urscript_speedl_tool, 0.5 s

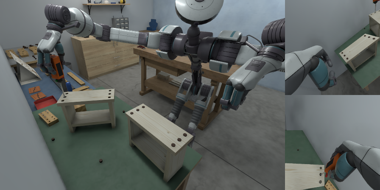R -415 266 667, -1 100 1, -32 1 -95, 36, tips 20 31 152, 30 87 154, 6 89 154. L 294 291 387, 0 100 0, 81 0 58, 6, tips 24 -39 133, 26 -78 136, 9 -54 93. Base. Camera 646, 0 53 85, 100 0 0

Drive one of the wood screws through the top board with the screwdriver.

speedl(in_tool([0.000, 0.000, 0.004, 0.00, 0.00, 0.00]), a=5) # right
rq_move(209) # right
set_thumb([0.000, 0.000, 0.000]) # right
set_index([0.000, 0.000, 0.000]) # right
set_middle([0.000, 0.000, 0.000]) # right
speedl(in_tool([0.000, 0.000, 0.000, 0.00, 0.00, 0.00]), a=5) # left
rq_move(241) # left
set_thumb([0.000, 0.000, 0.000]) # left
set_index([0.000, 0.000, 0.000]) # left
set_middle([0.000, 0.000, 0.000]) # left
set_base([0.000, 0.000, 0.000])
